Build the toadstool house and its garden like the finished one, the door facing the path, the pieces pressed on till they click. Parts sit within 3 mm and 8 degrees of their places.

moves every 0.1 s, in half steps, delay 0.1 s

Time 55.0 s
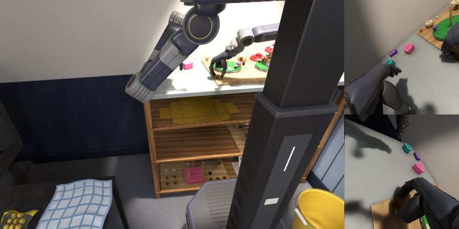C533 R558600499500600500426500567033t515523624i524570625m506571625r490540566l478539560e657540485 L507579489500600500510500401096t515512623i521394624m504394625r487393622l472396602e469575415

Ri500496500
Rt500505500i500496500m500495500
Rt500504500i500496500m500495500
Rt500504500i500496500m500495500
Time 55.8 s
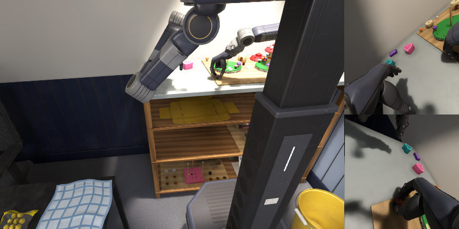C533 R558600499500600500426500567019t515529625i524563626m507563625r490540566l478539560e657540485 L507579489500600500510500401096t515512623i521394624m504394625r487393622l472396602e469575415

R502498499t501511497m500495498l501501497
R502490499t501509498r500500497l501501497
R502482503i499495498r500500497e501484504
R505480523500502500500l500500498e503478505
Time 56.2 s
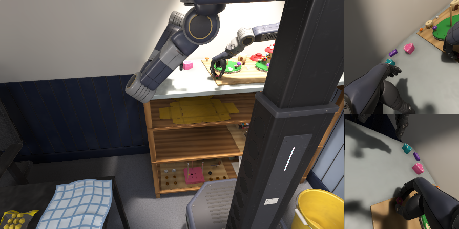C533 R558599499500600500425500567017t516532624i524564626m506563625r490540563l479540557e657540485 L507579489500600500510500401096t515512623i521394624m504394625r487393622l472396602e469575415

R507480543t500510497r500500497l500500498e507478503
R509482568500504500500e502478503
R514484587500506500500r500501497l500501498e502480503
R514482594501506502500e496482505
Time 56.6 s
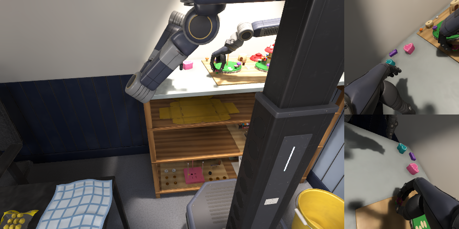C533 R560595509501600500427500568017t516531624i524563625m507563625r490540560l479540554e657535486 L507579489500600500510500401096t515512623i521394624m504394625r487393622l472396602e469575415

R514480594501506502500m499495498r500501498l500501498e490486507
R513480585500506500500t501512497i499494499m499494498r500501498l500501498e488486508
R513484575500506500500t501513496i499494498m500493498
R509490554r499501499
